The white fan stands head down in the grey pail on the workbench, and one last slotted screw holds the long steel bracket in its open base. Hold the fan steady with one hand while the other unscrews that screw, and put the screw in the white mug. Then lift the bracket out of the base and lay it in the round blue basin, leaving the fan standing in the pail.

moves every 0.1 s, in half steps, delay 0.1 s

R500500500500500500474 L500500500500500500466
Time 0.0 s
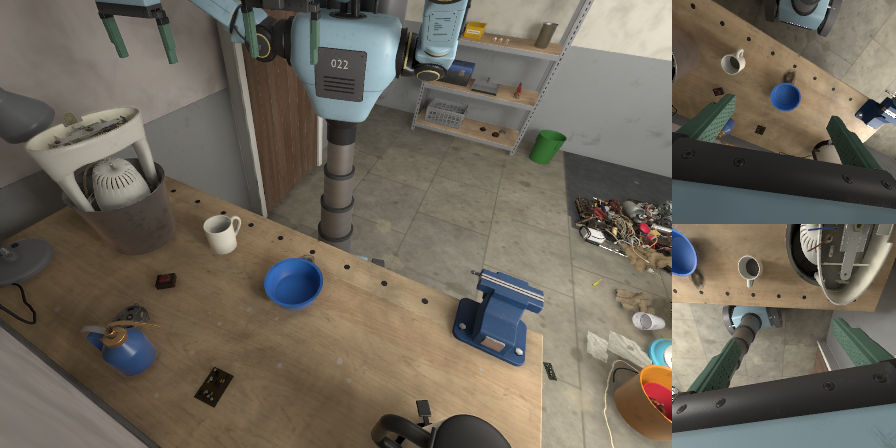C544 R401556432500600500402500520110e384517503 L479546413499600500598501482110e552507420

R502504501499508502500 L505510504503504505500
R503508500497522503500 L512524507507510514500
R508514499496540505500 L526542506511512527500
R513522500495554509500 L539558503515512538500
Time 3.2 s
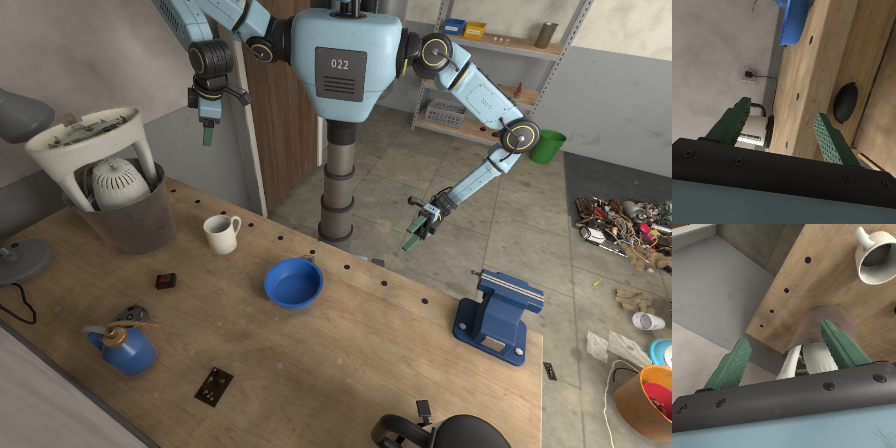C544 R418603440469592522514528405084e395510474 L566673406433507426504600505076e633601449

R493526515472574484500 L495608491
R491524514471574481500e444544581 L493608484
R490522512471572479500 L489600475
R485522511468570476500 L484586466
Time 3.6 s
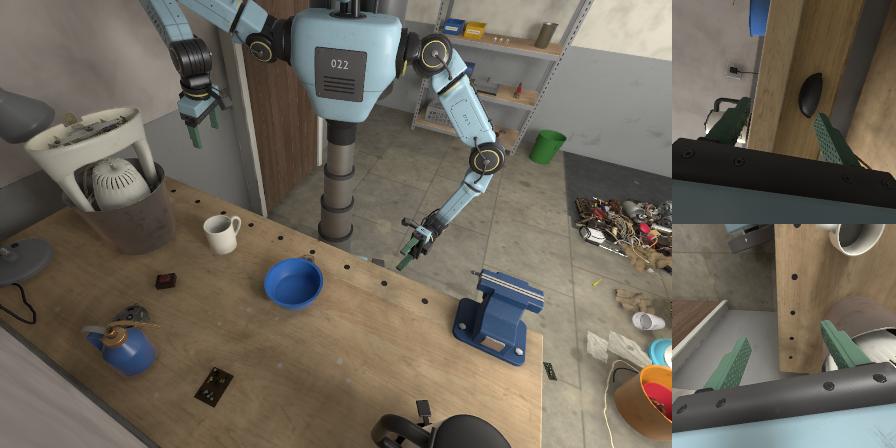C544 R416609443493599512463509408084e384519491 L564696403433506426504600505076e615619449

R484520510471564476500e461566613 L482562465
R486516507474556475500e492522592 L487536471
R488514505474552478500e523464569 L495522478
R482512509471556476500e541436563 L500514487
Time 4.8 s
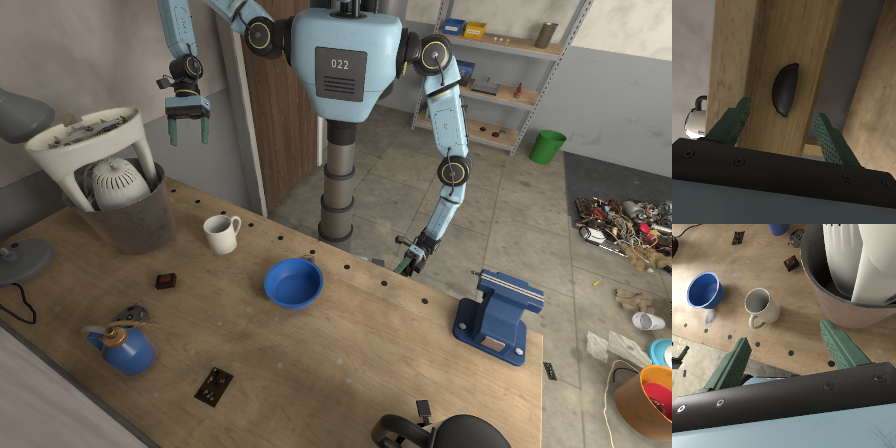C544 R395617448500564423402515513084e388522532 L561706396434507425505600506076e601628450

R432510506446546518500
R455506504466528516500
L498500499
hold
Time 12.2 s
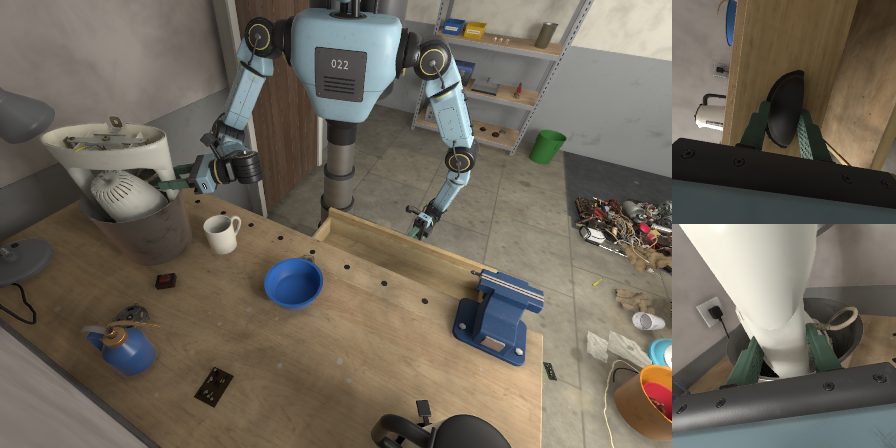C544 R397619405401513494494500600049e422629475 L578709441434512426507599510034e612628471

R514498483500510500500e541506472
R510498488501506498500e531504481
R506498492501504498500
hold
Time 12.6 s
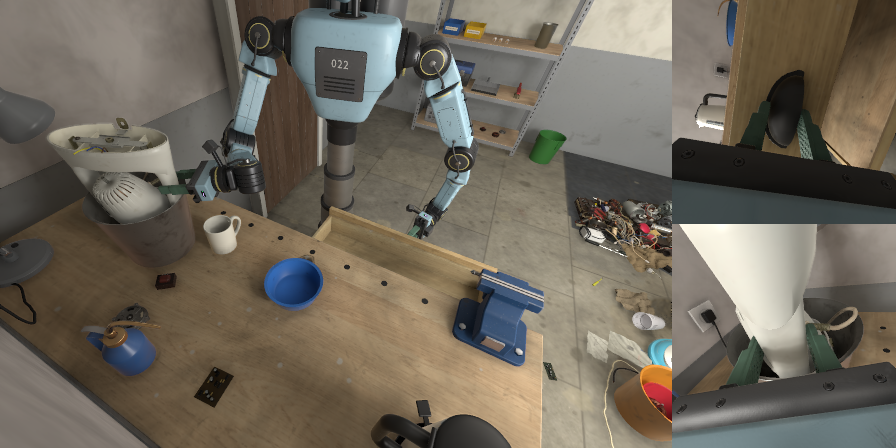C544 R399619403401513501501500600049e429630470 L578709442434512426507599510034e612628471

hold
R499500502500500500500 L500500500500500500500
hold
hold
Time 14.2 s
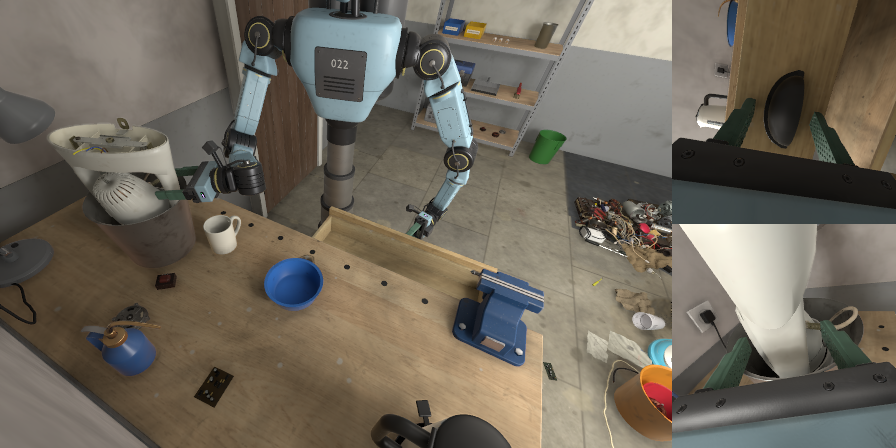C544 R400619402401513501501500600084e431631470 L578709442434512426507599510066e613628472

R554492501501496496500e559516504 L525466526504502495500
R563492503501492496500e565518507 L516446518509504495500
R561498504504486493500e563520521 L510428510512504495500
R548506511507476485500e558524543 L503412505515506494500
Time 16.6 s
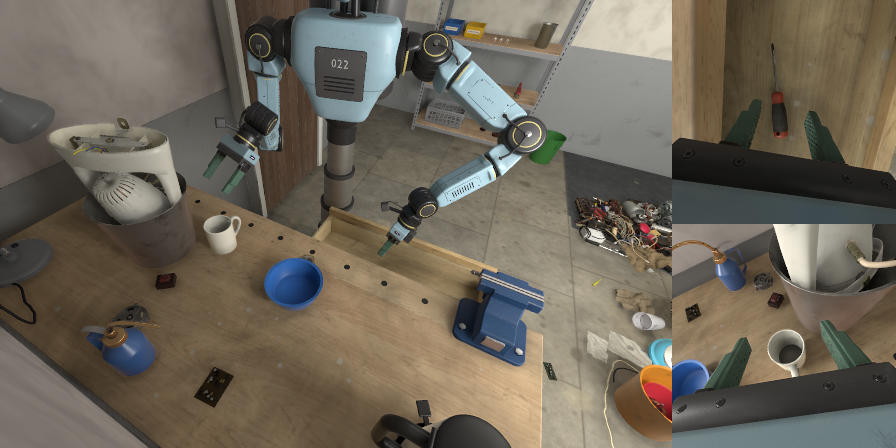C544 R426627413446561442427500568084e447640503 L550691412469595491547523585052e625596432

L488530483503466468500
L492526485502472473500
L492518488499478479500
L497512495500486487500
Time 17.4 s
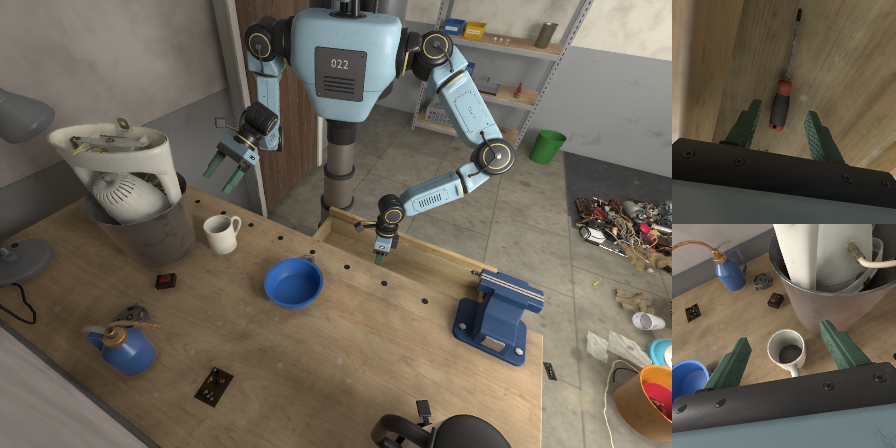C544 R426627413446561442427500568084e447640503 L548698408497599489526512596052e612605427

L503516497500498500503
L504532495501494498500e487508497
L504544495503494500500
L504546493503494500500
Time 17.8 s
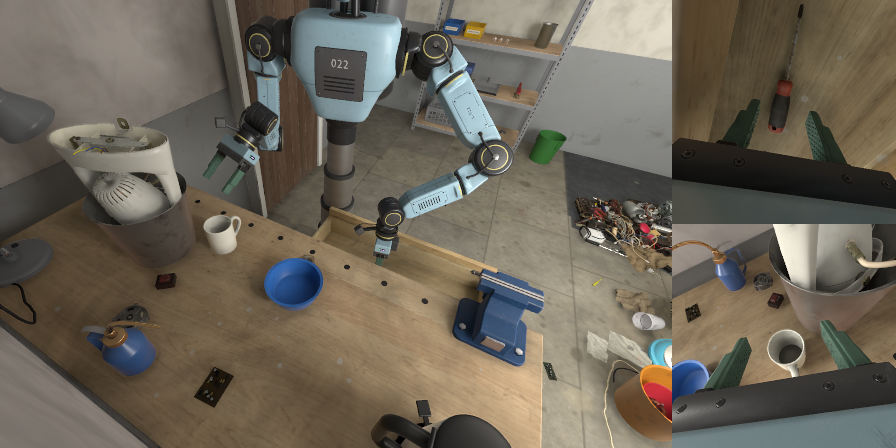C544 R426627413446561442427500568084e447640503 L548703407498599489523511597055e610607427

L502546494
L499542494
L500540497
L500538497
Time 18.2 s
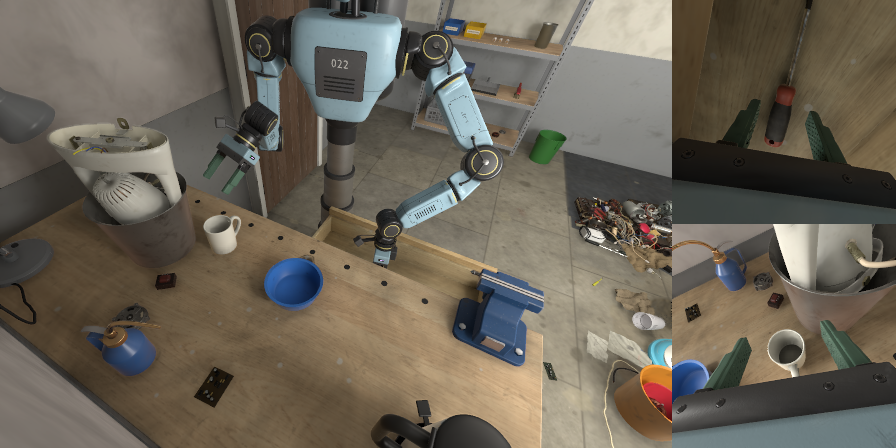C544 R426627413446561442427500568084e447640503 L548712406498600490521510597055e605612428

L498536496
L500530497
L500516497
hold
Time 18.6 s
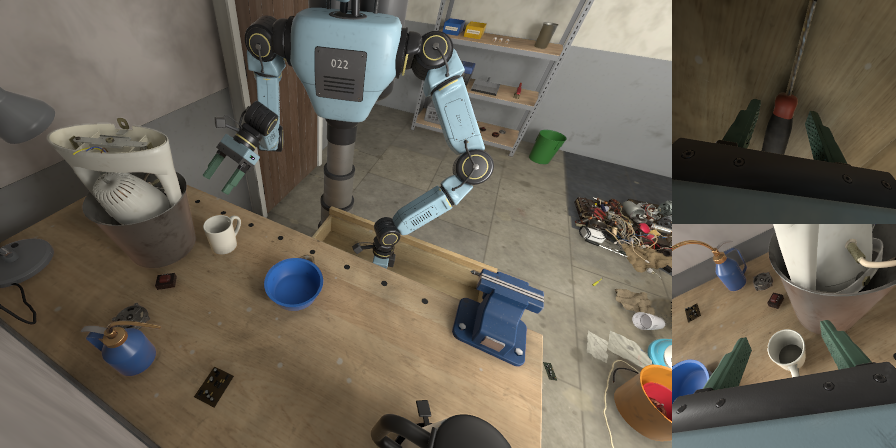C544 R426627413446561442427500568084e447640503 L548719405498600490521510597055e602615429

L500500500
hold
L500500500500500500460
L500500500500500500460
L500500500500500500460
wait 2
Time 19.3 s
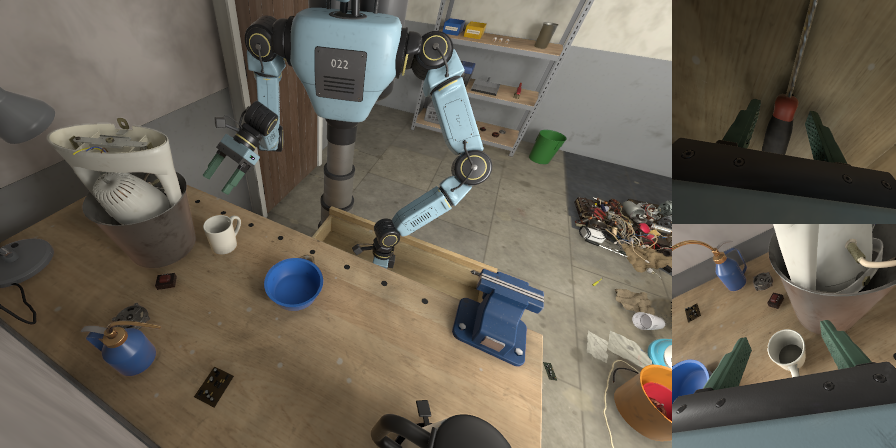C544 R426627413446561442427500568084e447640503 L548719405498600490521510597044e602615429

L500500500500500500460
L500500500500500500470
hold
hold
hold
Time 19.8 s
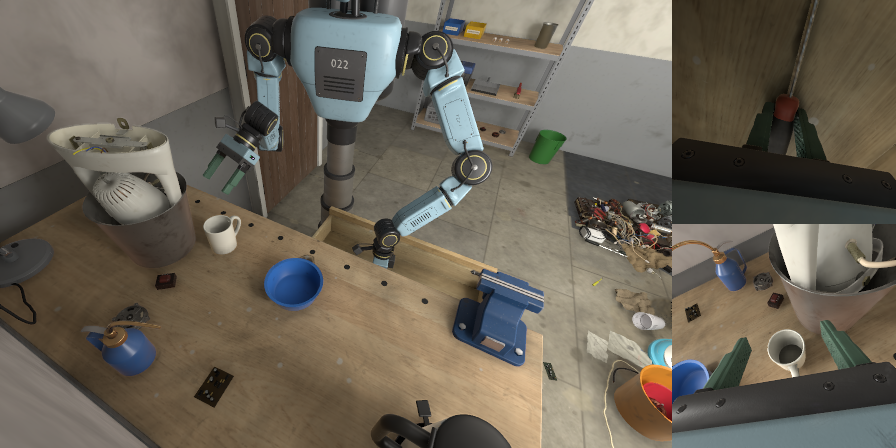C544 R426627413446561442427500568084e447640503 L548719405498599490521510597025e602615429

L500484503
L502462504
L502436504
L502416507
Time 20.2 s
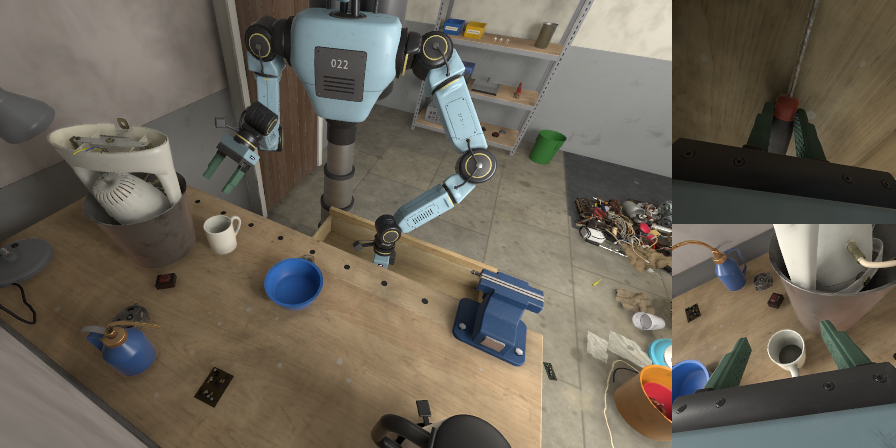C544 R426627413446561442427500568084e447640503 L549711406498599490521510597025e606611428

L501404508503498500500
L502396507504496498500
L503394505504494498500e536450485
L503394505507492498500
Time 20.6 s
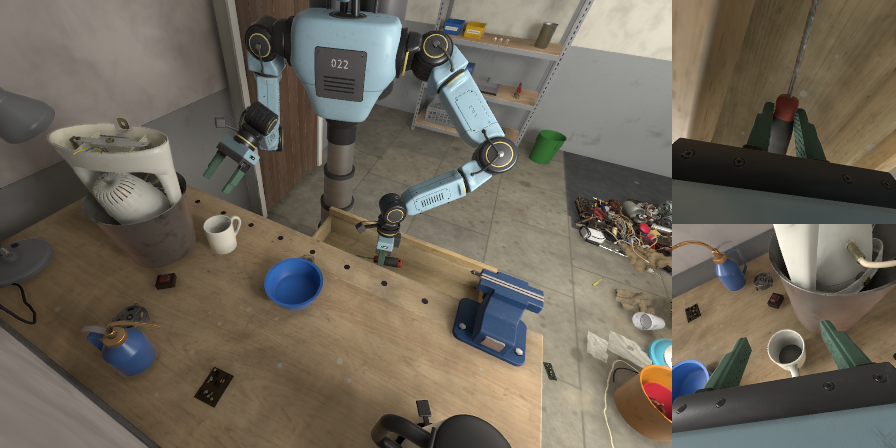C544 R426627413446561442427500568084e447640503 L549689407498600491519509598025e615601426

L503394505510492498500
L497394503511488499500
L474406500508478499500
L446422497507468498500
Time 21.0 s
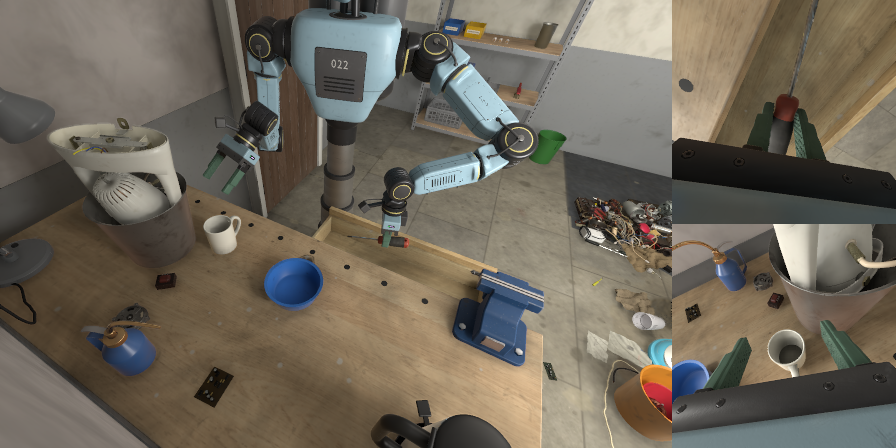C544 R426627413446561442427500568084e447640503 L547667408499600498509502600025e618593423

L417454494504460498500
L400484492503456500500
L394498493500454500500e403532464
L393500492499454502500
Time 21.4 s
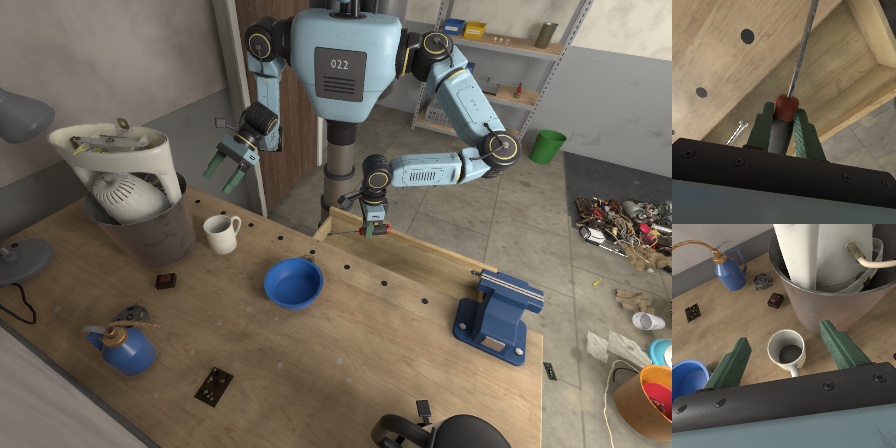C544 R426627413446561442427500568084e447640503 L528661407500600501477499597025e601598415

L393500492499454502500
L391500493500452500500
L391500493498452499500
L393500492497454500500
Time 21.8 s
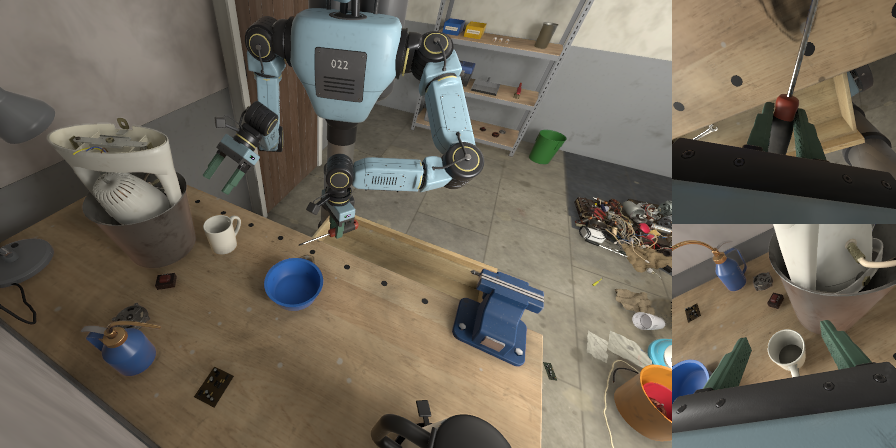C544 R426627413446561442427500568084e447640503 L504661405501600501445500583025e578604412

L391500490499454502500
L395500491499454502500
L404504493499458502500
L417510494499464502500
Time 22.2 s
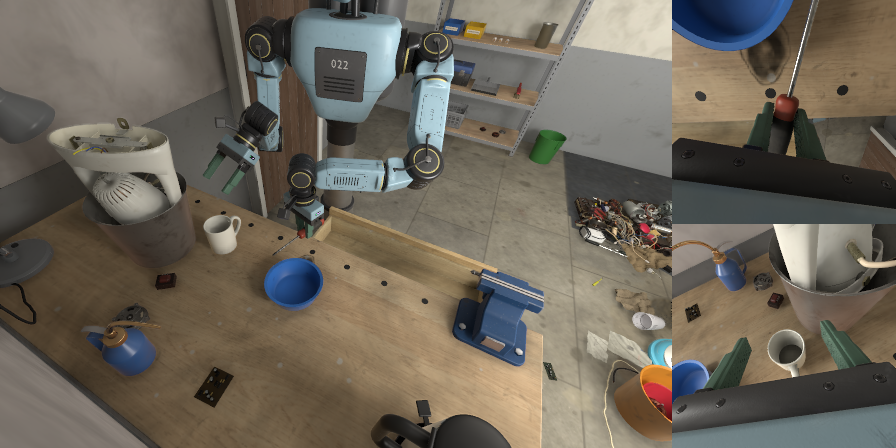C544 R426627413446561442427500568084e447640503 L482662404500600501421500561025e556605414

L440520494499474502500
L461530497499484502500
L481538497499492502500
L493542499
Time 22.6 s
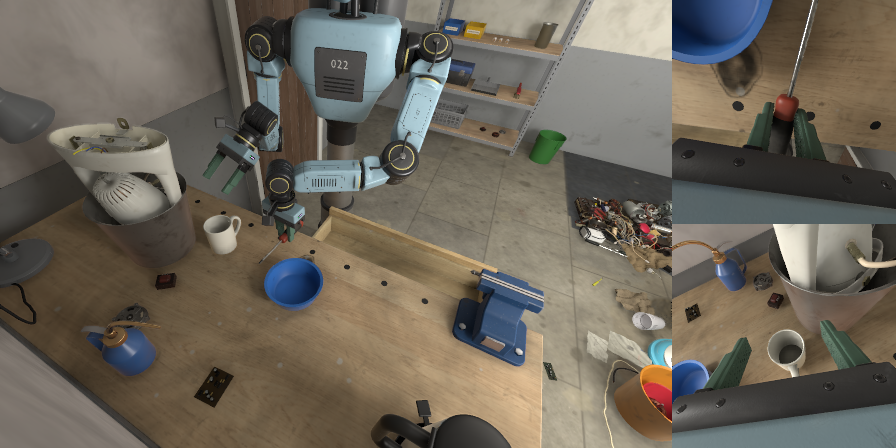C544 R426627413446561442427500568084e447640503 L473668403500600501413500549025e546606418

L497542500
L500542500
L500538500
L500532500
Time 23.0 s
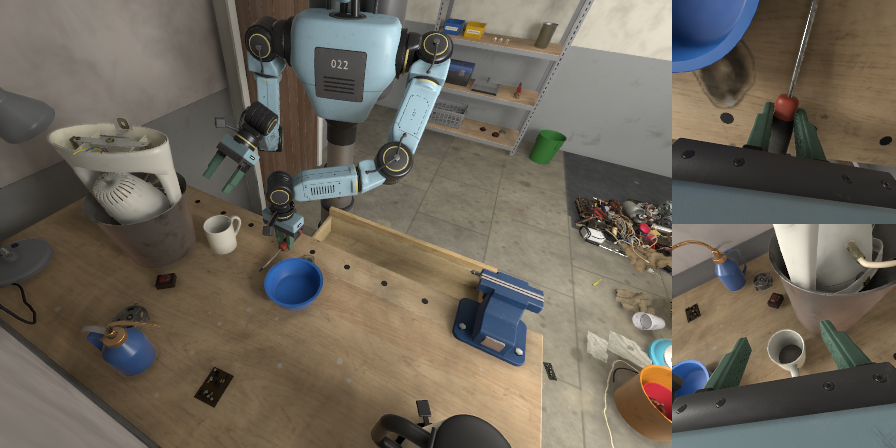C544 R426627413446561442427500568084e447640503 L472678403500600500413500549025e544609420

L500520500
hold
hold
L500502500500498500527
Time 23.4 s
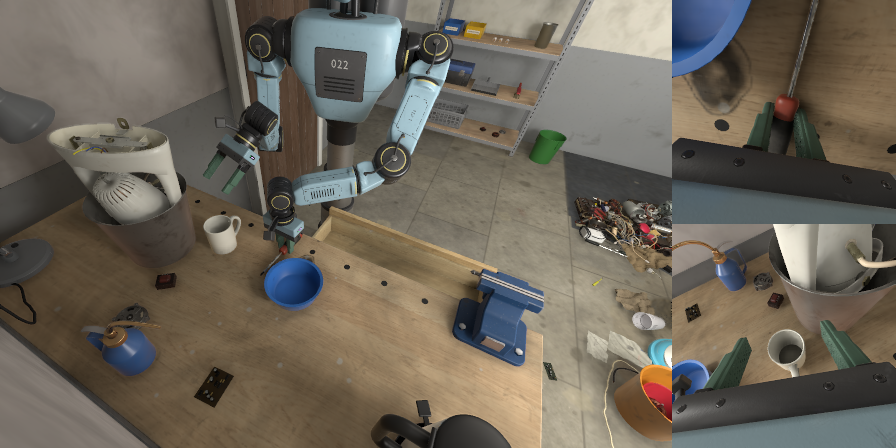C544 R426627413446561442427500568084e447640503 L472679403500600501413500549025e543609421

hold
hold
hold
hold
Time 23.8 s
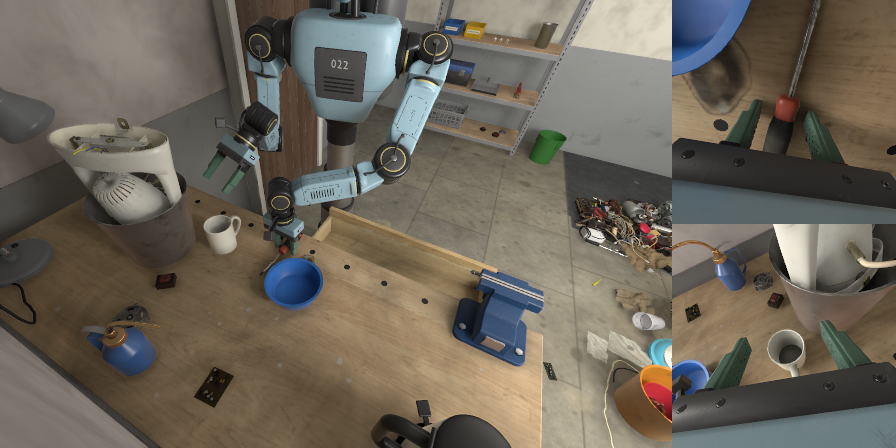C544 R426627413446561442427500568084e447640503 L472679403500600501412500548052e543610421

hold
R503504500504496498472 L500482500
R506508499505494497500 L500462500
R506510499507494495500 L501438498499502502500
R507512501507494495500 L507422498495504503500
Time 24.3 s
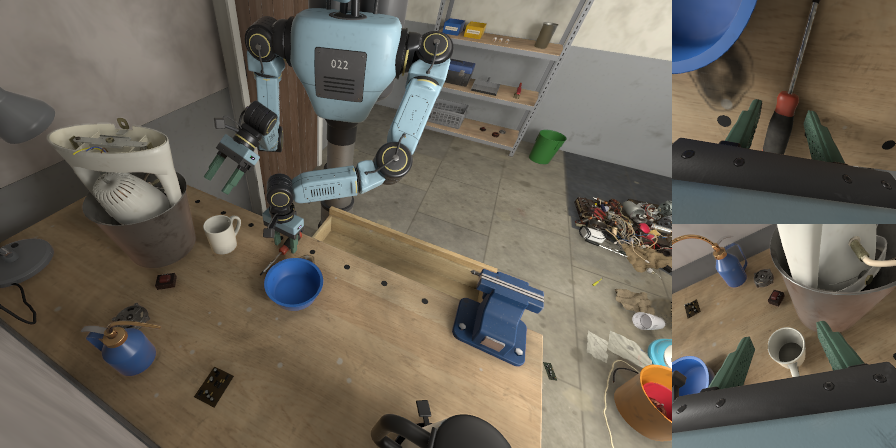C544 R427628413449563442425500566061e447640503 L472674403500600500412500548052e545608419

R508510499505494494500 L524416496490514510500
R508510499504494495500 L541420495483524517500
R508508499504496495500 L552432494478528523500
R508508499504496498500 L552442494477530525500e605494486
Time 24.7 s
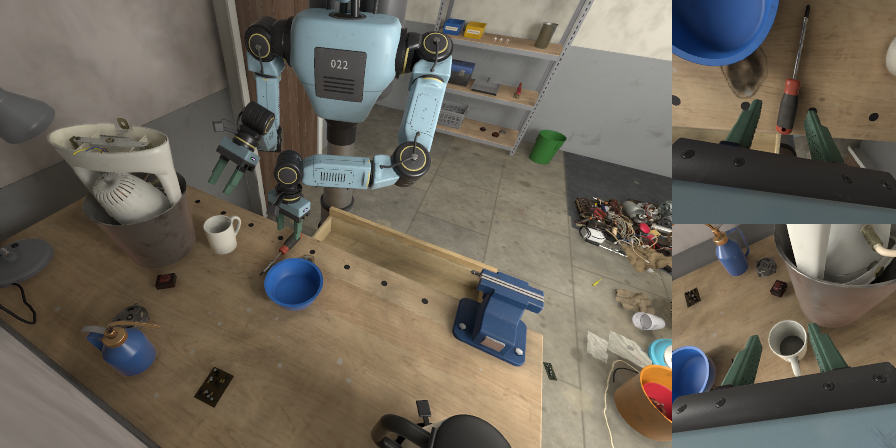C544 R428631413454567442422500562056e447640503 L478656402489599491419497559052e562604412

R508506499504496498500 L554448495477532525500
R507506501 L554448495477532525500
R510506500501498498500 L554448495475532526500
R513508500503498497500 L549446497475532526500
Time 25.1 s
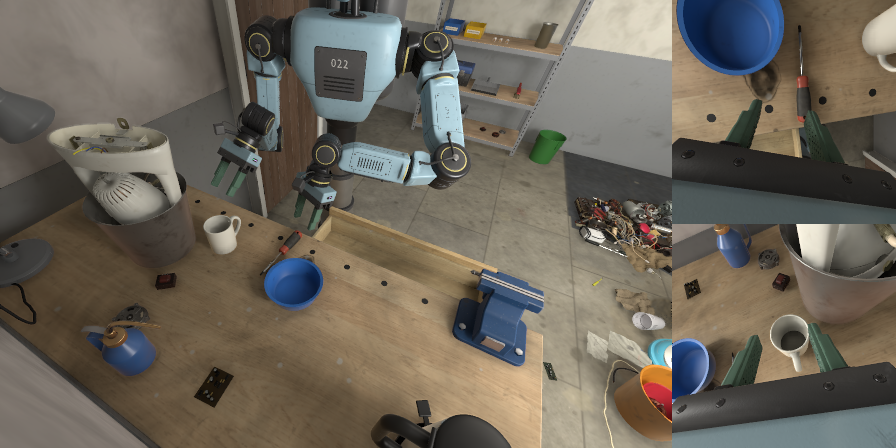C544 R430632413456569443421500561056e448640503 L490645401468592478436496577052e585601412

R521512499504496495500e500502500 L544448497479530529500
R534520500505494497500 L538448498482528532500
R555530499508492496500 L534448500485528534500
R577540498508490494500 L530448501486530535500
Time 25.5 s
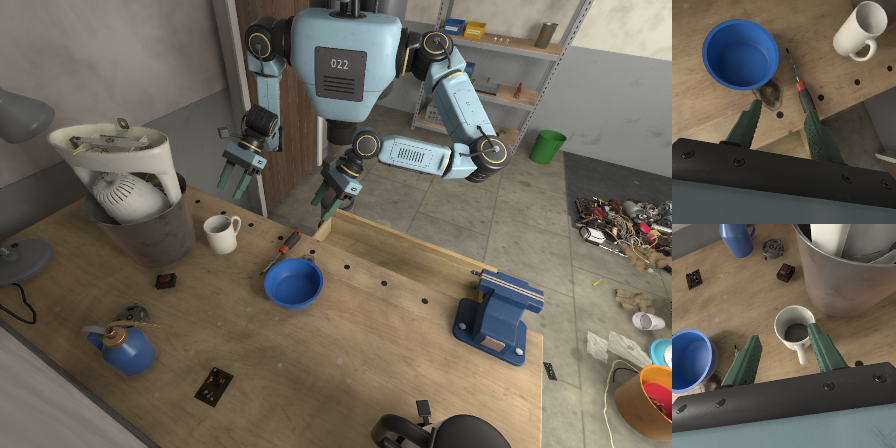C544 R436636413460572444419500558056e450640503 L499633400443578474455497589052e608597418

R592544498508488494500 L527450502489530535500
R599550499509488495500 L523450504491528536500
R599552496509490495500 L522448502491528539500
R596554494507492495500 L523450504492528538500
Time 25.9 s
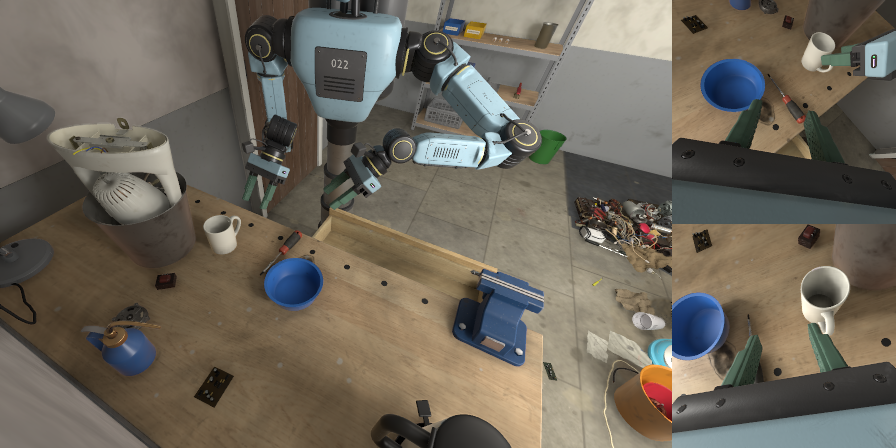C544 R456646413467577446414499551056e459640505 L505622401420558483476496597052e624589426

R582552492504494495500e529498503 L523456501492524532500
R567548491e520498501 L518460500493520528500e528484523
R552540491 L513468500494516523500e516508524
R539530493 L509476502495512519500e509516520
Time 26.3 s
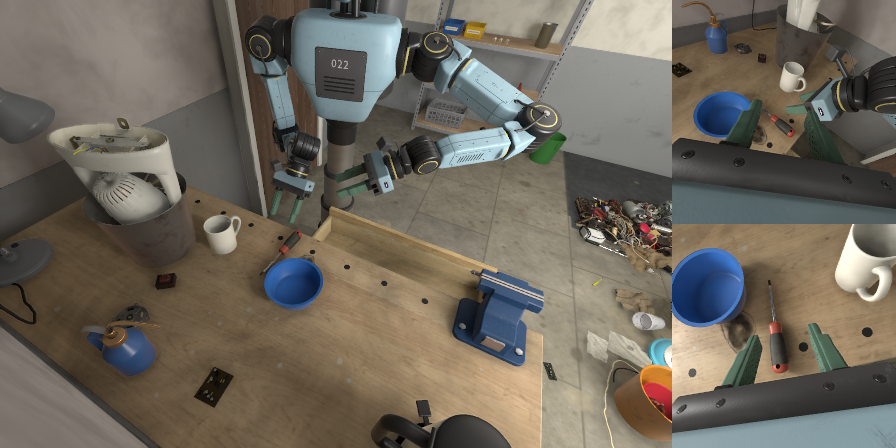C544 R472657411471580447413500549056e465639505 L510613401407538494493498600052e630584431

R523518498 L507486501497508510500
R510508498500498500500 L502494501499504504500
hold
hold
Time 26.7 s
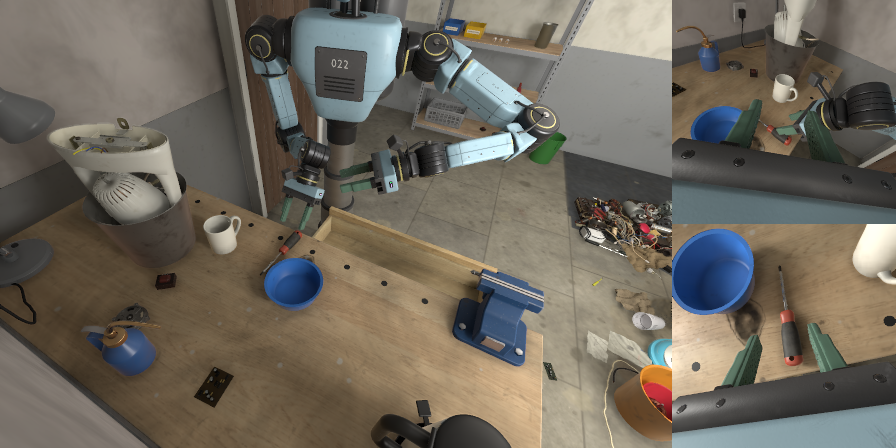C544 R476660410471579447412500548056e466639505 L511611401405531498498500600052e631586432

hold
R497512497
R495528493500502500500
R492544488500504500500
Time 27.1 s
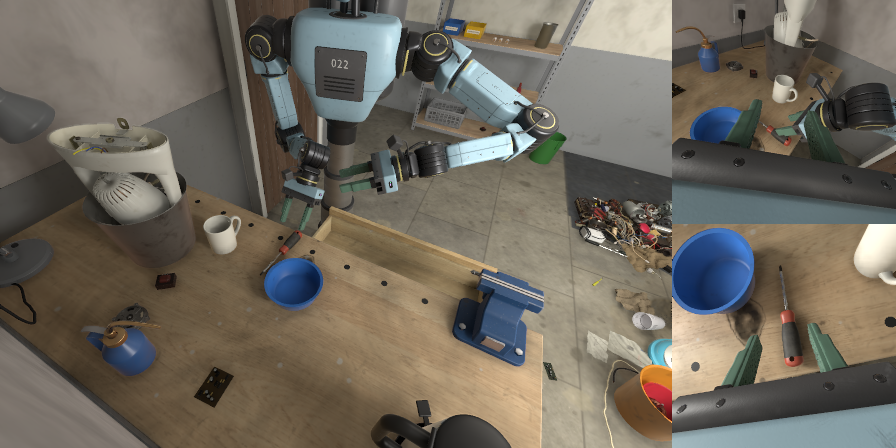C544 R476662410471580447412500548056e466639505 L511610401405531498498500600052e631586432

R492552485500504500500
R493548489500504500500
R495540493
R497532495
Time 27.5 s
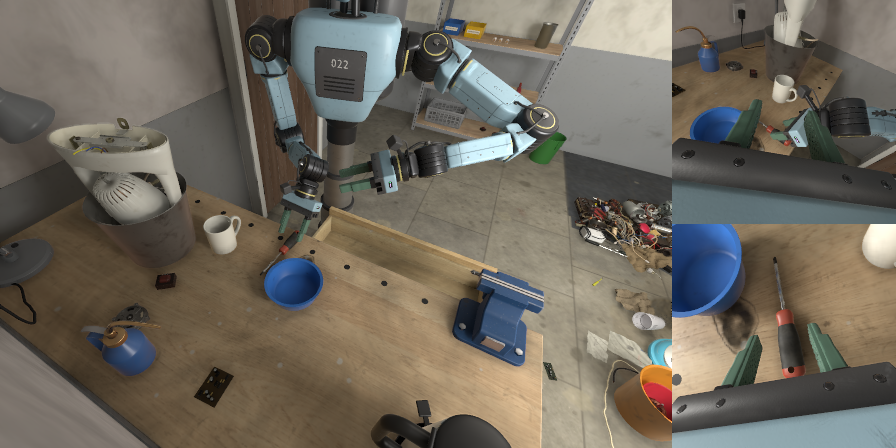C544 R474672407469579448414500551056e465639505 L511611401405531498498500600052e631586432

R498530496
R498528499
R500524500
R502514501
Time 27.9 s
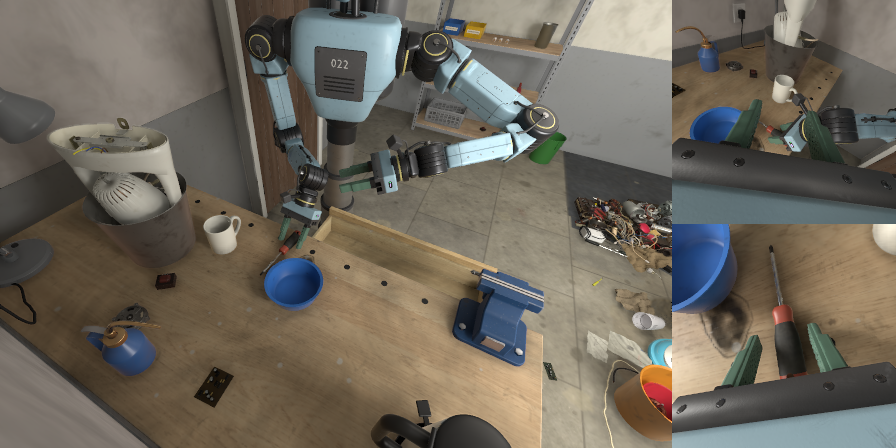C544 R474678406469580448414500551056e464639505 L511610401405531498498500600052e631586432

hold
hold
hold
R499500502501502498460
R499500502500502500460
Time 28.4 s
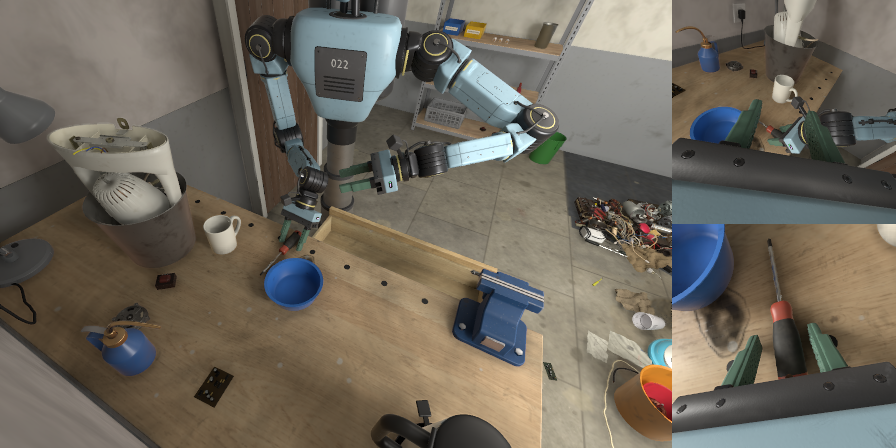C544 R474680407469580448414500551056e464639505 L511610401405531498498500600052e631586432

R500500500500500500460
R501500498500498500464
hold
hold
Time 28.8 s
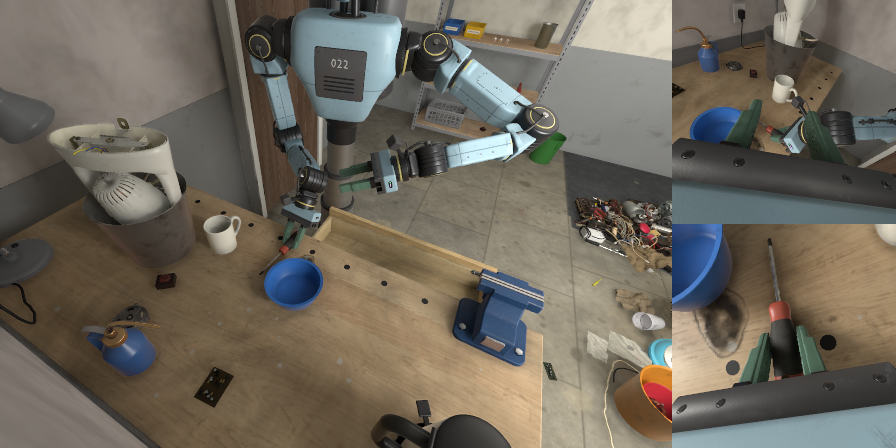C544 R474679407469580448414500551030e464639505 L511610401405531498498500600052e631586432

hold
hold
R500482500 L497500500500500500532
R497460500 L494500501
R496434499500502497500e502500491 L493500502
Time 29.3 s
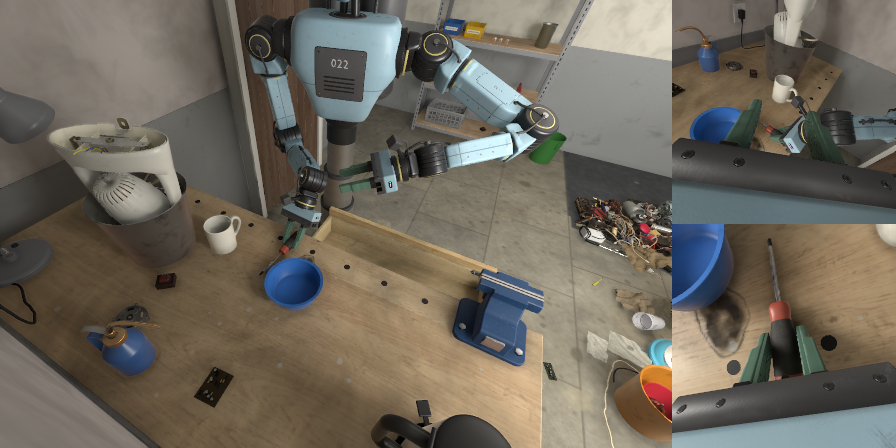C544 R474677407469580448414500551030e465639505 L510611401405531498498500600066e630586432

R488416495499502494500 L493500502
R469412484501500486500 L494500501
R448420472503500474500 L494500501
R436428465504500467500 L493500502
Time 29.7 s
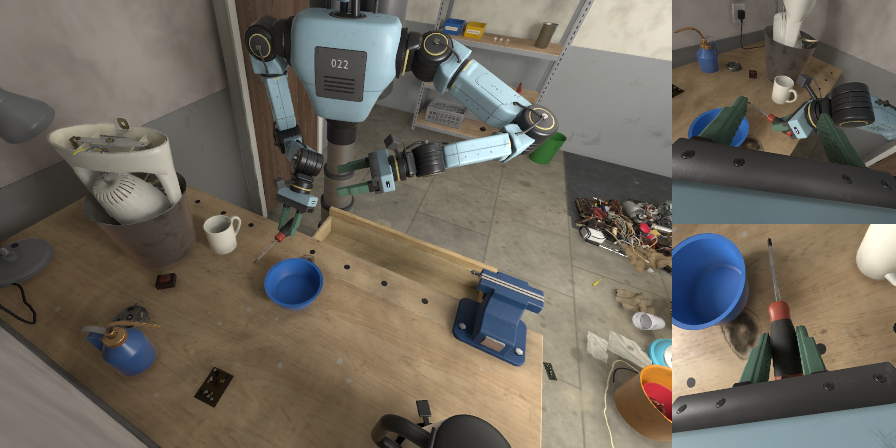C544 R469660405476582449414506551030e464640499 L509610401405531498498500600084e630586431

R435430462502498466500 L493500502
R455422460503494468500 L494500501
R479408459502490473500 L494500501
R506400461499488479500 L494500501
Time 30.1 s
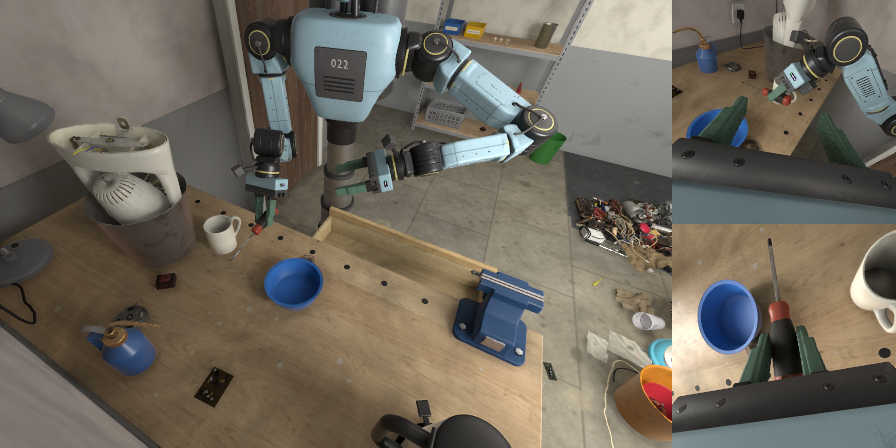C544 R458643396498587450417526549030e461638482 L508610402405531498498500600084e629586430

R521402465497488485500 L494500501
R522422474498490490500e499474429 L496500502
R515446482498492493500e490480450
R512456482497494495500e439486460 L497500500
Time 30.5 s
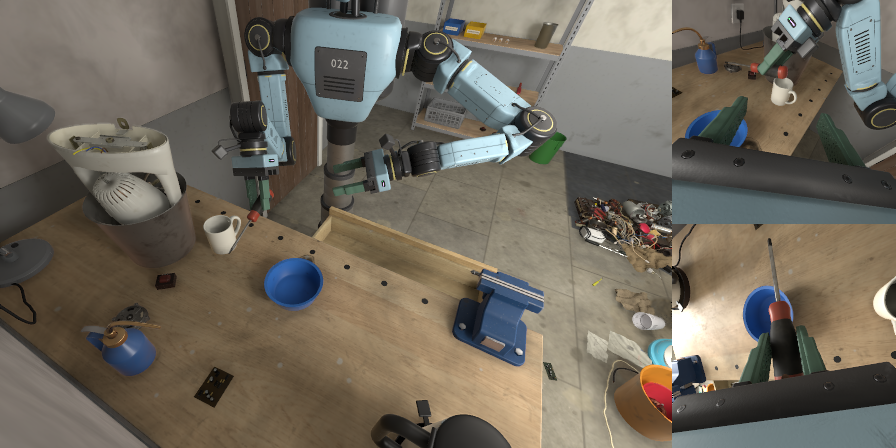C544 R462624390511586450416535542030e461632467 L507611402405531498498500600084e628586429

R511460483498494493500e381480461 L497500500
R510460488501494493500e393474460 L496500502
R510438485499494492500e398450444 L494500501
R508410484499496492500e390424429 L496500502
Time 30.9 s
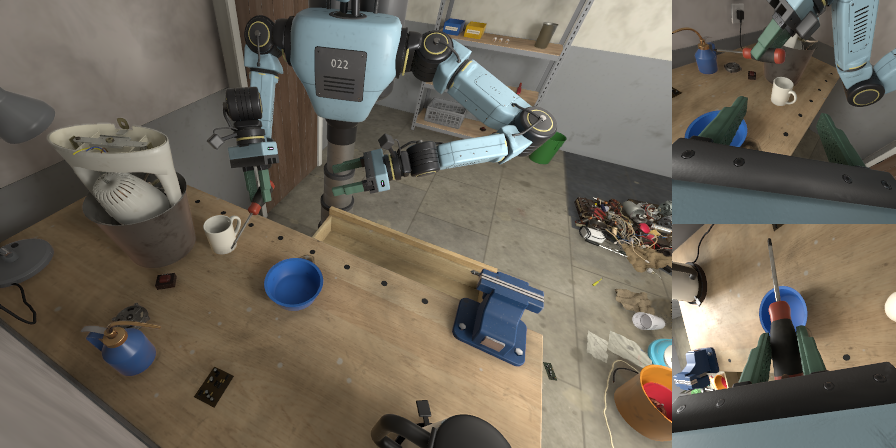C544 R464615387517585450416540538030e439626457 L506611402405531498498500600084e628586429

R480400496502508501500e359392432 L494500501
R450408516504524511500e343364451 L492500501
R429418532504534517500e346344473 L487500503
R423424540506538518500e367332494 L480500502499500502500
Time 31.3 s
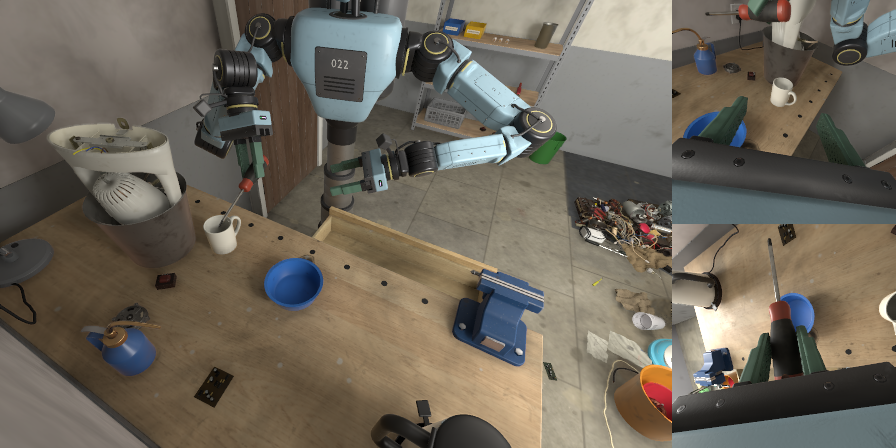C544 R458595387508586449419536547030e409598446 L504611402405531498498500600084e627586427

R419426542507540519500e393328510 L460502501
R414428541509540520500e417330525 L438504500500500503500
R409436544510540519500e434344542 L415506499501502506500
R405442549513542516500 L399508500501502506500
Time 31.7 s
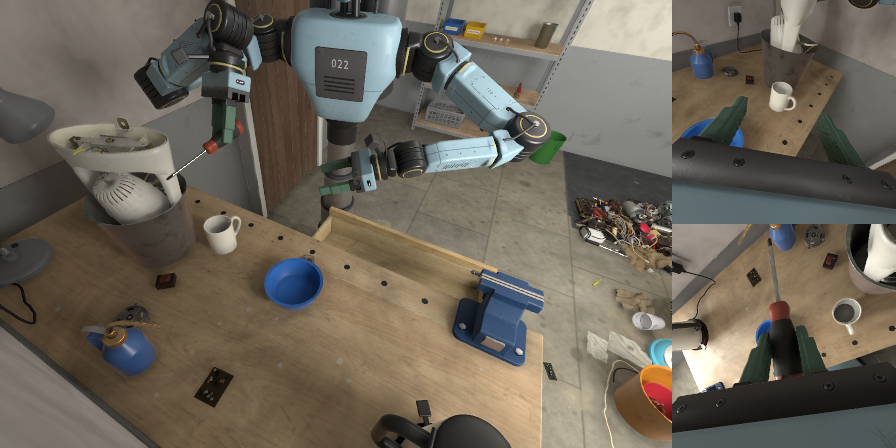C544 R440579396481588455433521571030e390563450 L494611402404529498498500600084e616589420

R403456552517540511500e458392566 L392508502501500506500e404540459
R401474553522538505500e462416575 L391508500499500507500
R405490552523536501500e467446571 L391508500499500507500
R415502546523530498500e475468562 L391508500499500504500
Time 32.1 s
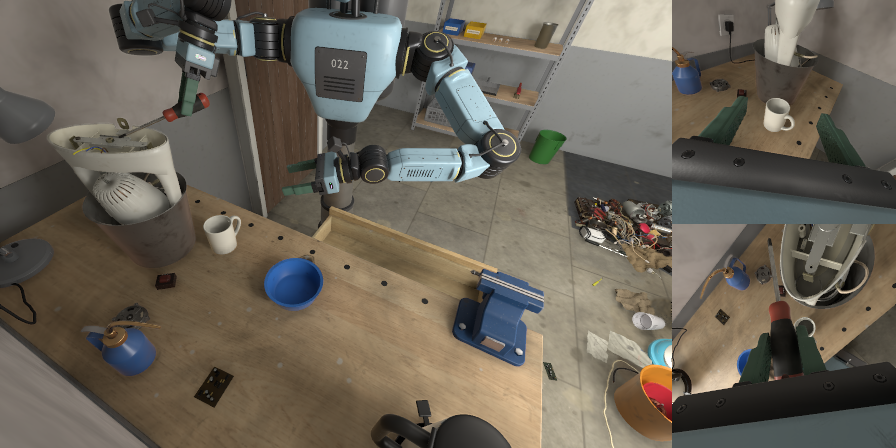C544 R420572408466591476455507589030e382545465 L471613403403524500500500600084e595599413

R435506534518522497500e482482547 L390508497499500504500
R457506524513516497500e489488532 L390510498499500507500
R477502512 L390510497499500507500
L392508499501500506500
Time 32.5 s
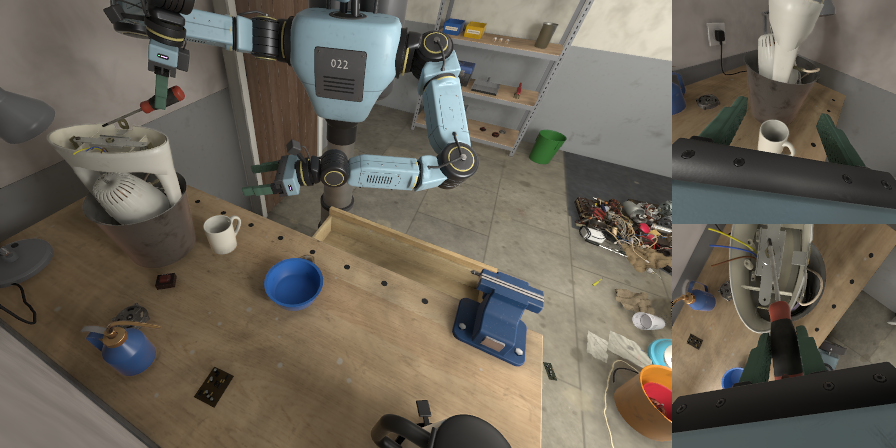C544 R407573415466594492470497595030e379542473 L447615403402520500500500600084e572604411

R500500500500500500500 L392508499501500506500
L392510502501500506500e386442484
L405512499499500504500e390404476
L420508493e395406489
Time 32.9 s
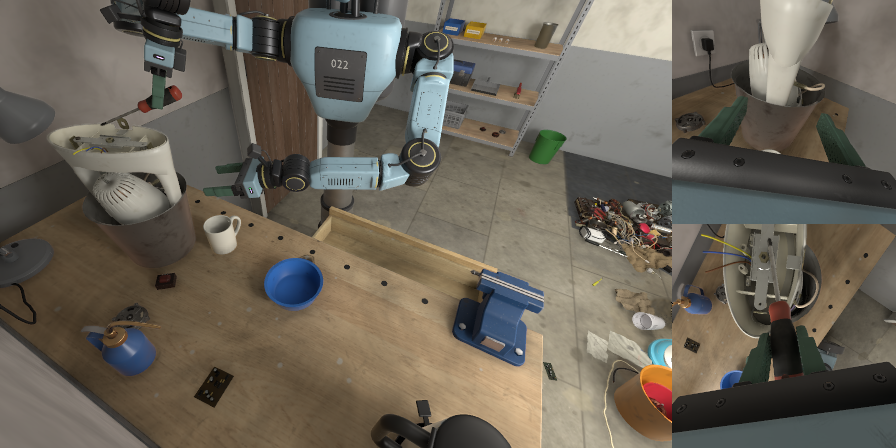C544 R407573415466594492470497595030e379542473 L424616404401516501501500600084e548592408

L436508489499498502500
L447506495
L451506496
L453506497
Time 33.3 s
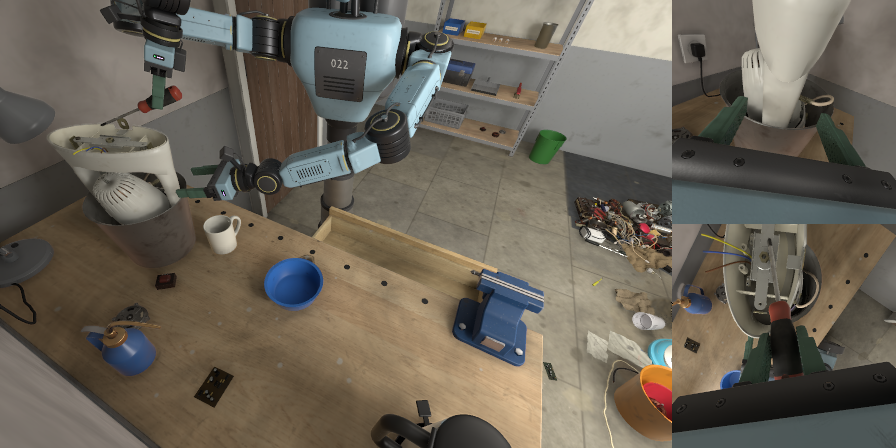C544 R407573415466594492470497595030e379542473 L410618403401514501501500600084e532582411

L456506500
L463506501
L477504499
hold
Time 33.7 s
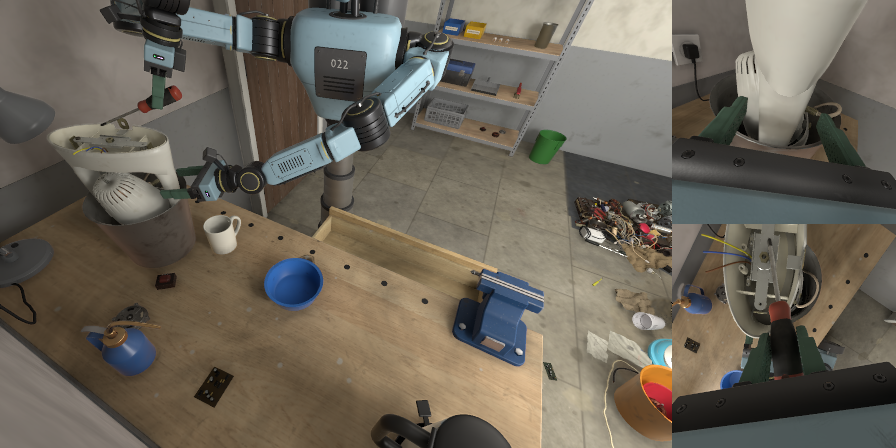C544 R407573415466594492470497595030e379542473 L401619403401514501501500600084e522580418

hold
hold
hold
L500500500500500500460
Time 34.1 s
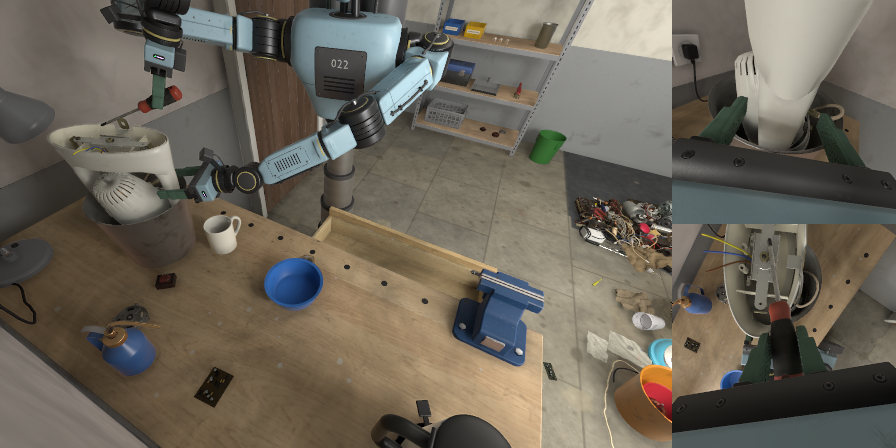C544 R407573415466594492470497595030e379542473 L401619403401514501501500600084e521580418

L500500500500500500460
L501500498500500500460
L500500500500500500460
L500500503500500500460
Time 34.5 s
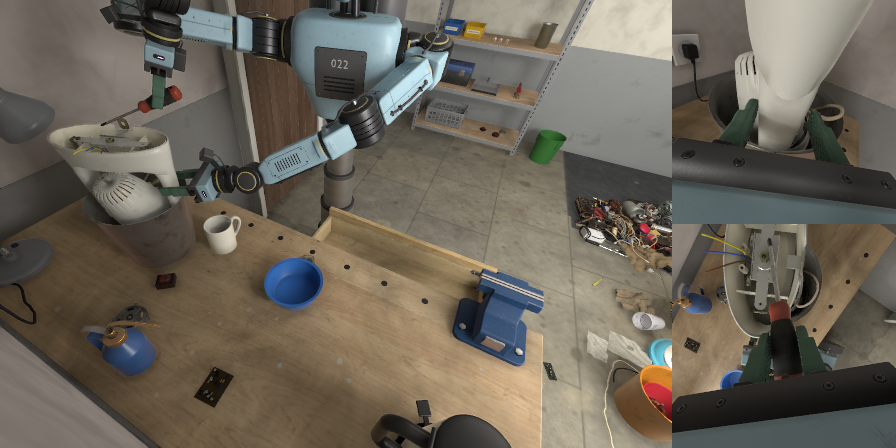C544 R407573415466594492470497595030e379542473 L401619402401514501501500600049e522580418

L499500502500500500490
L499500502500500500490
L499500502500500500490
hold
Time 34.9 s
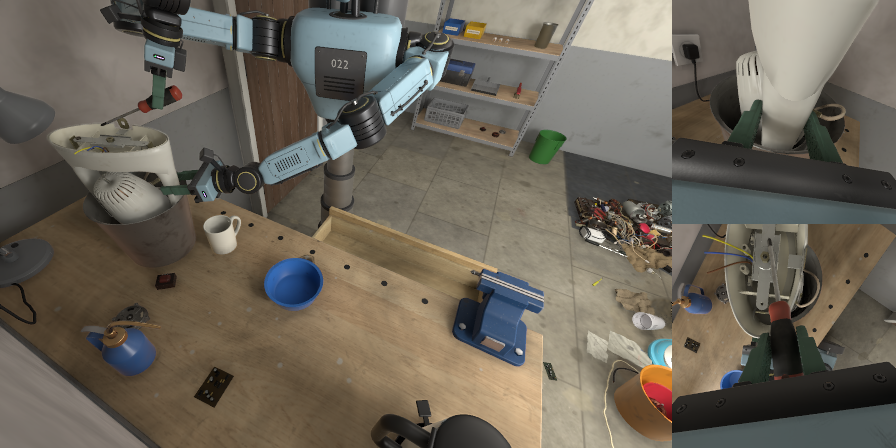C544 R407573415466594492470497595030e379543473 L401619402401514501501500600049e522580418

hold
hold
hold
R497502495500504500500
R493506486500510503500e505492491
